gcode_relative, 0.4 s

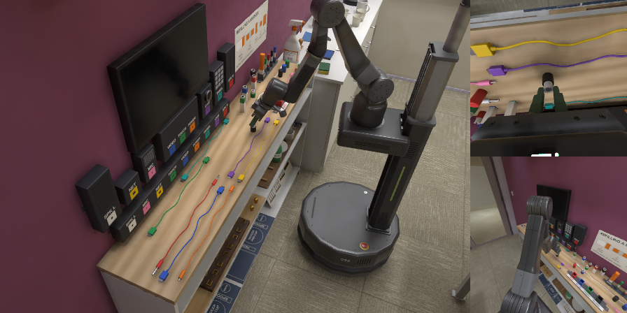R 553 155 55, 41 -7 -91, 17 99 0, 18. Base. Camera 265 1527 1113, 19 -71 -67, -96 -26 0

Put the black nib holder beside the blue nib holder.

G91 G1 X-0.9 Y-6.5 Z72.7 A0.0 B0.0 C0.0 S15.4
